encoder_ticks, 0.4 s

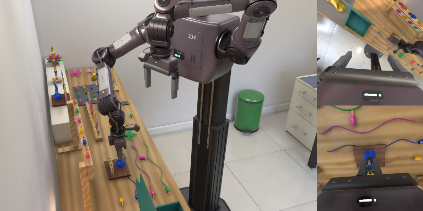R joints 53 36 -89 88 -67 -28 -15, 413 -151 88, 0 0 -100, 49 87 0, 17. L joints 149 27 -127 104 -75 48 156, 452 146 560, 0 0 -100, 0 -100 0, 110. Torso joints 923. Base. Camera 1202 837 1083, -63 -59 -50, -68 73 0
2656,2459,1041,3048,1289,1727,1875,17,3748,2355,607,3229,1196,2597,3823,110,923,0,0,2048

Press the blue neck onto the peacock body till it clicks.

2654,2459,1037,3044,1296,1728,1860,40,3748,2355,607,3228,1196,2597,3823,110,923,0,0,2048
